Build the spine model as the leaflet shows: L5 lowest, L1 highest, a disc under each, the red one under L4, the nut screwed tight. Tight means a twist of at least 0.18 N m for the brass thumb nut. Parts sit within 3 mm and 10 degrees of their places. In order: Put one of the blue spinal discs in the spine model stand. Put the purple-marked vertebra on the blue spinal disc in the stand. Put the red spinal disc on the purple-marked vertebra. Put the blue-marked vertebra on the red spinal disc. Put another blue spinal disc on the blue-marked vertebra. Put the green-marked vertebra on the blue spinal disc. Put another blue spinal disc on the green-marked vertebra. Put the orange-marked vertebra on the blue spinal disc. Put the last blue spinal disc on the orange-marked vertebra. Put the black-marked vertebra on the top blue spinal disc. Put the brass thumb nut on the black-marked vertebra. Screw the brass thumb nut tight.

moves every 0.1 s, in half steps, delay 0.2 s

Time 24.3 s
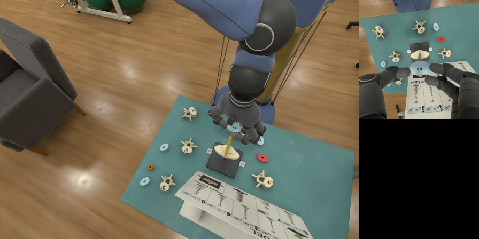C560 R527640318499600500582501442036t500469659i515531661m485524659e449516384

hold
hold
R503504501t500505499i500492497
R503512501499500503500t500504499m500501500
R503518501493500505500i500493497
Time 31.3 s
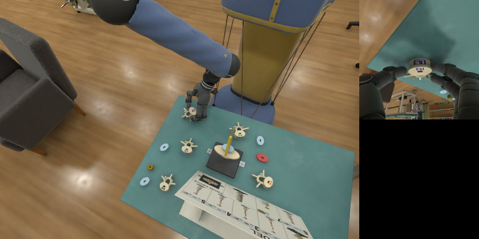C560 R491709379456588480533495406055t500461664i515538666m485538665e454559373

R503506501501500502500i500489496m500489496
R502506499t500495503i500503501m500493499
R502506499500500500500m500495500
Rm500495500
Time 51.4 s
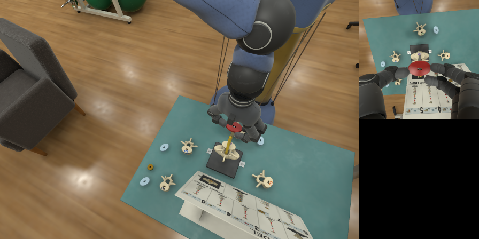C560 R527639318501600503584500445039t500467659i515533660m485523658e449516384

R503506501
R503502501
hold
hold
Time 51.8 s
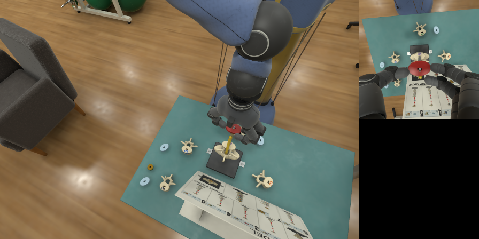C560 R527641318502600503584500445039t500467659i515533660m485523658e449518384

R504504500498500501500e505502496
R503512501497500503500t500505499i500492498m500501501e505502496
R503518501493500505500t500504499
R503518501488500507500
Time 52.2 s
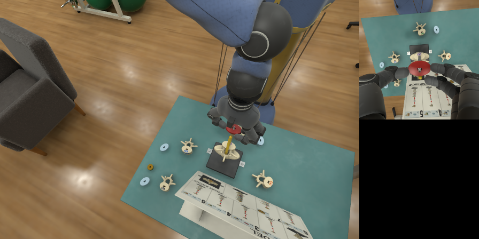C560 R527642318501600503584500445039t500467659i515533660m485523658e449518383

R503520503484500509500t500503499i500493498
R504522505481500512500m500501500
R504524505478500514500
R503524503476500515500
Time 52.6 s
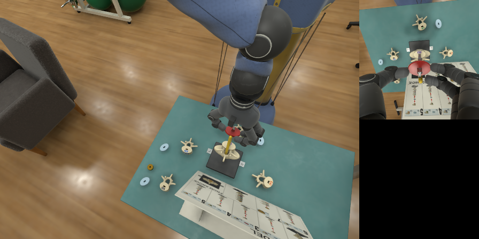C560 R527647318496600494583500445039t500467659i515533660m485524659e450519383

R503524503476500515500m500501500
R503526503474500515500i500494498e524502481
R504528505475500517500
R504528505475498517500
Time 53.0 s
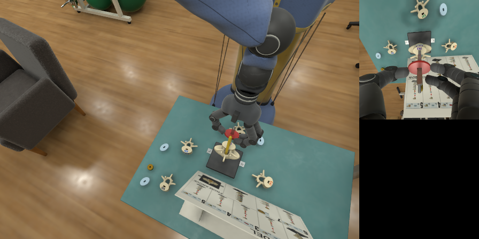C560 R527652318486596477583499445040t500467659i515533660m485525659e452519381

R503534503479498513500
R503544503486500508500
R501554502t500502499
R503558501i500495499e506548484
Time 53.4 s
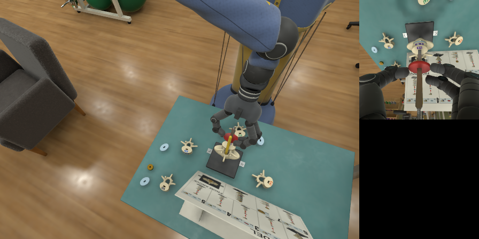C560 R527659318477589462584498446040t500467660i515532660m485525659e459521375

R500554500e505544487
R501546502t500503499e504540490
R503532501
R503520501
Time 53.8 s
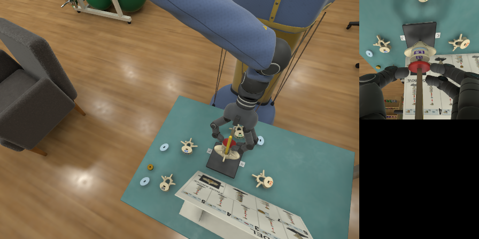C560 R527671318476589460584498445040t500467659i515533660m485525659e462530371

hold
R503502501
hold
hold
Rt500502499i500496499
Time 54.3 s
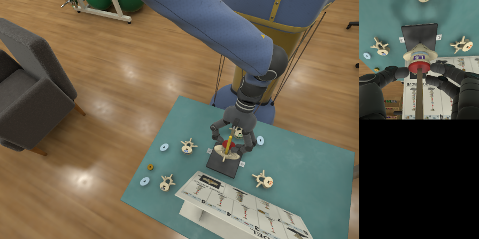C560 R527675318476589460584498445040t500467659i515533660m485525659e462534370

Rt500501500i500498500
Rt500499500i500501500m500501500
R503498501t500498500i500502501m500502500
R505492507t500496500i500503503m500504500
R509480516t500495503i500503505m500505500
R515470524t500496504i500505507m500509504
R520464533i500501502
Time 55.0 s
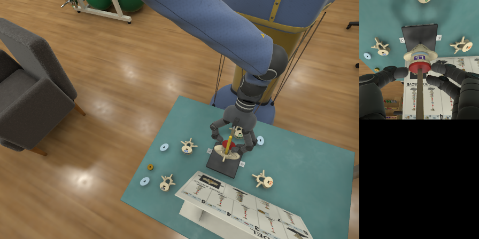C560 R527674319476589460584498445045t500464659i515536662m485528659e462534371

R527466554499498503500i500499498e518470497
R533472568501494502500i500498497m500503502e520472496
R523484560500482500500
R503494538500470500500
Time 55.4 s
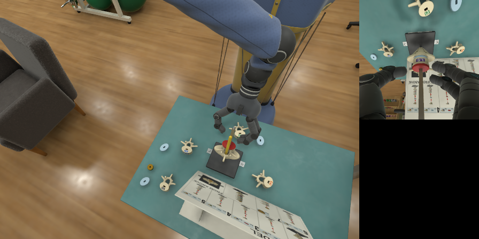C560 R531668328476588459585498447053t500461663i515537665m485536663e464528371

R486504519500464500500t500500499
R482506508500462500500
R479506502502460499500e404522565
R481506502501460497500e402524572
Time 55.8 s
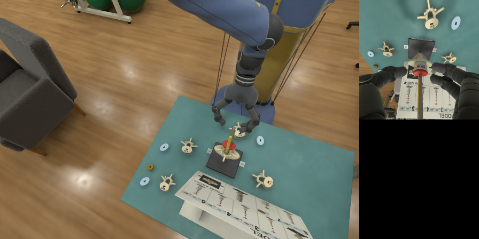C560 R531667335485588455594498466054t500461663i515537664m485537664e457528375

R480508500499462498500
R480508498499462498500
R479508496499460498500
R479506496499460498500e422528578
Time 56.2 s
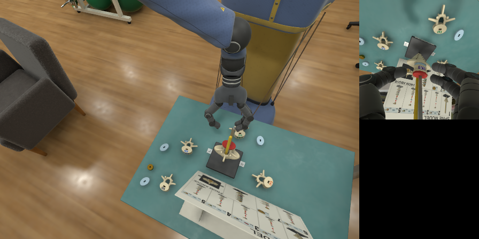C560 R527669335498588453600499494054t500461662i515537664m485537664e439532387

R480508498499462498500e432522575
R480508498499462498500e439522571
R480508498501462497500e447520566
R479506496501460497500e454516561
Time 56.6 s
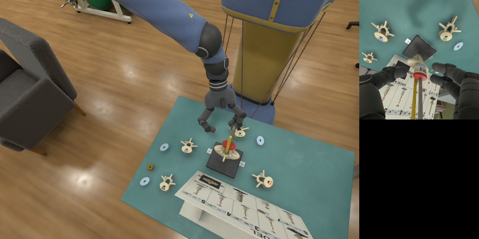C560 R522671335512588454597499522054t500461662i515537664m485537664e425536402

R478504494499460498500e462512553
R479506496499462498500e468510546
R481508497499462498500e476506536
R481508497501462497500e483502527
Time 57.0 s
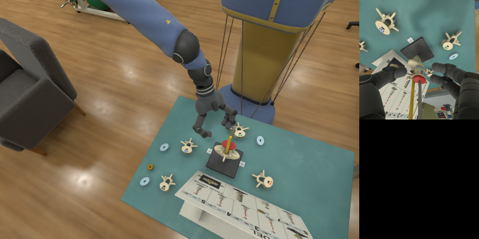C560 R518672334525588460587498550054t500461662i515537664m485537664e416538413

R481506495501462497500
R481504495499466498500e485514521
R488504498500478500500e487520516
hold
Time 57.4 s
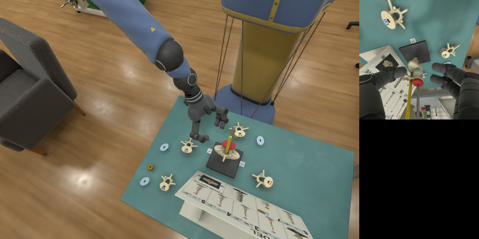C560 R514674333536588469570497572054t500461662i515537664m485537664e413538418

hold
hold
R493500499500484500500
R484504498500468500500
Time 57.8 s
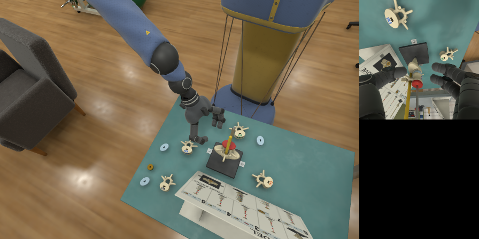C560 R512675333538588471565497576054t500461662i515537664m485537664e411541420

R481506495500462500500
R481508495500462500500
R481506495500462500500
R481506495502462499500e507516486
